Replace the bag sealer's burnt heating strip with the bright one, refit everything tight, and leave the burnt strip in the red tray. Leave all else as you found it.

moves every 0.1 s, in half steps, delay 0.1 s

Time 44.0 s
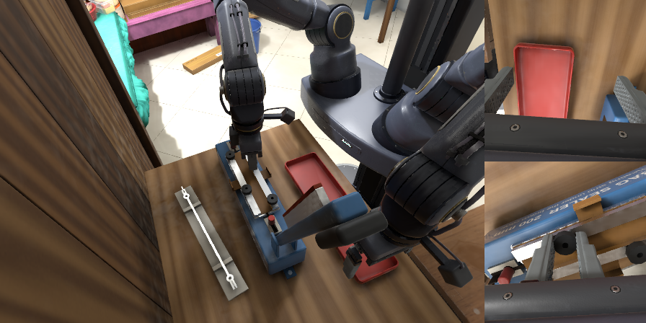C550 R492643368500600500516500401023e485562443 L549638301500600500406500465110e602531335

R501498504500432500500
R501498504500480500500
R501498502500536500500e500500497
R501500502500584500500
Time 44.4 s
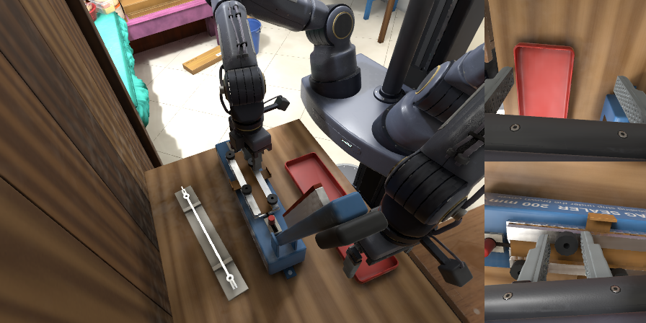C550 R492643368499600500549500413033e483564444 L549638301500600500406500465110e602531335

R501500502500606500500
R501498502500610500500
R501498502500608500500
R501498502500608500500e516480494
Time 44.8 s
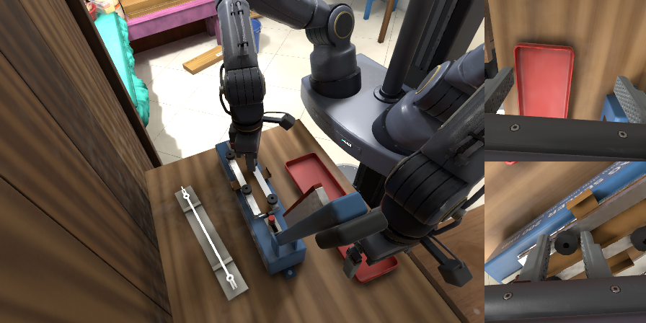C550 R492643368500600500485500401033e486560442 L549638301500600500406500465110e602531334

R501498502500610500500
R500498503500608500500
R501498504500610500500
R501498502498608501500e519482491
